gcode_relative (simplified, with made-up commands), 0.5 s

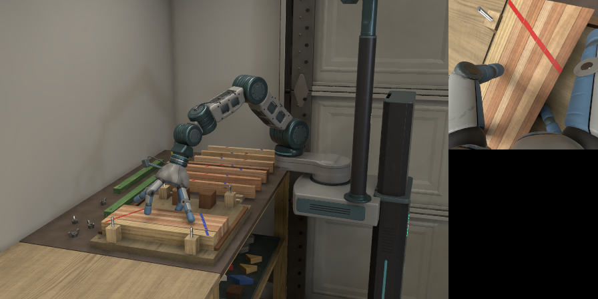R 488 515 71, 15 47 -87, -26 -83 -49, 97, tips 0 -57 157, 124 0 139, 0 59 157, -124 0 138. Base. Camera -254 1741 679, 38 -88 -27, -92 -39 -1

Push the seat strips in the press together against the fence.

G91 G1 X-1.2 Y5.4 Z0.8 A0.0 B0.0 C0.0 S84.4
M100 (middle) 0.0 -3.8 0.0
